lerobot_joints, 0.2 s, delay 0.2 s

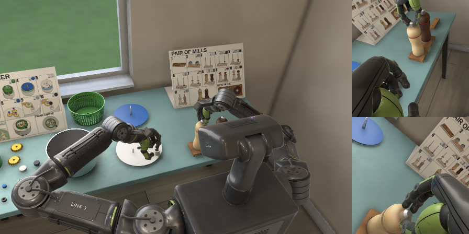R joints 64 35 -46 113 45 -104 53, 511 -153 187, 0 1 -100, 100 -1 0, 16, tips 14 32 124, 24 63 125, 6 63 125, -9 41 58, -22 40 53. L joints 99 62 -87 123 107 -55 24, 371 104 217, -28 -28 -92, -71 70 0, 14, tips 18 -26 107, 17 -68 108, 6 -44 74, -10 -40 66, -22 -39 59. Torso joints 370. Base. Camera -336 341 1079, 68 -29 -67, -34 -94 6
{"right_j1.pos": 64.4, "right_j2.pos": 34.7, "right_j3.pos": -46.1, "right_j4.pos": 112.8, "right_j5.pos": 44.6, "right_j6.pos": -103.7, "right_j7.pos": 52.8, "right_grip.pos": 17, "right_thumb_x.pos": 14.4, "right_thumb_y.pos": 31.9, "right_thumb_z.pos": 123.8, "right_index_x.pos": 23.8, "right_index_y.pos": 62.6, "right_index_z.pos": 125.1, "right_middle_x.pos": 5.7, "right_middle_y.pos": 63.1, "right_middle_z.pos": 124.9, "right_ring_x.pos": -9.0, "right_ring_y.pos": 40.8, "right_ring_z.pos": 57.9, "right_little_x.pos": -21.6, "right_little_y.pos": 39.8, "right_little_z.pos": 52.8, "left_j1.pos": 99.3, "left_j2.pos": 61.7, "left_j3.pos": -87.4, "left_j4.pos": 123.5, "left_j5.pos": 107.5, "left_j6.pos": -54.6, "left_j7.pos": 23.8, "left_grip.pos": 15, "left_thumb_x.pos": 17.6, "left_thumb_y.pos": -26.3, "left_thumb_z.pos": 106.5, "left_index_x.pos": 17.3, "left_index_y.pos": -67.5, "left_index_z.pos": 107.7, "left_middle_x.pos": 6.2, "left_middle_y.pos": -43.7, "left_middle_z.pos": 74.1, "left_ring_x.pos": -9.6, "left_ring_y.pos": -39.9, "left_ring_z.pos": 66.1, "left_little_x.pos": -21.5, "left_little_y.pos": -38.8, "left_little_z.pos": 59.5, "t1.pos": 369.7, "forward.pos": 0.0, "left.pos": 0.0, "turn_left.pos": 0.0}

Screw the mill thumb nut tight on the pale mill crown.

{"right_j1.pos": 64.0, "right_j2.pos": 36.1, "right_j3.pos": -45.0, "right_j4.pos": 112.3, "right_j5.pos": 47.9, "right_j6.pos": -100.1, "right_j7.pos": 46.5, "right_grip.pos": 19, "right_thumb_x.pos": 14.9, "right_thumb_y.pos": 30.4, "right_thumb_z.pos": 123.8, "right_index_x.pos": 23.8, "right_index_y.pos": 62.8, "right_index_z.pos": 125.1, "right_middle_x.pos": 5.6, "right_middle_y.pos": 63.1, "right_middle_z.pos": 124.9, "right_ring_x.pos": -10.0, "right_ring_y.pos": 40.8, "right_ring_z.pos": 61.4, "right_little_x.pos": -20.6, "right_little_y.pos": 38.8, "right_little_z.pos": 58.1, "left_j1.pos": 99.3, "left_j2.pos": 61.7, "left_j3.pos": -87.4, "left_j4.pos": 123.5, "left_j5.pos": 107.4, "left_j6.pos": -54.6, "left_j7.pos": 23.8, "left_grip.pos": 15, "left_thumb_x.pos": 17.6, "left_thumb_y.pos": -26.2, "left_thumb_z.pos": 106.5, "left_index_x.pos": 17.3, "left_index_y.pos": -67.6, "left_index_z.pos": 107.6, "left_middle_x.pos": 6.1, "left_middle_y.pos": -43.8, "left_middle_z.pos": 74.2, "left_ring_x.pos": -9.7, "left_ring_y.pos": -39.8, "left_ring_z.pos": 66.1, "left_little_x.pos": -21.3, "left_little_y.pos": -38.7, "left_little_z.pos": 59.5, "t1.pos": 369.8, "forward.pos": -0.1, "left.pos": 0.0, "turn_left.pos": 0.0}
